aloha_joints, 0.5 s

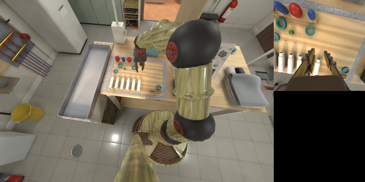R joints -22 9 29 94 0 48 12, 536 200 111, 0 -1 -100, 18 -98 1, 35. Torso joints 216. Base. Camera 34 197 796, 38 2 -92, 6 -100 0
[-0.379, 0.152, 0.499, 1.648, -0.007, 0.839, 0.205, 0.26, 0.216, 0.000, 0.000, 0.000]

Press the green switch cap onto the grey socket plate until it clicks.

[-0.429, 0.226, 0.476, 1.565, 0.002, 0.874, -0.104, 0.26, 0.216, 0.000, 0.000, 0.000]
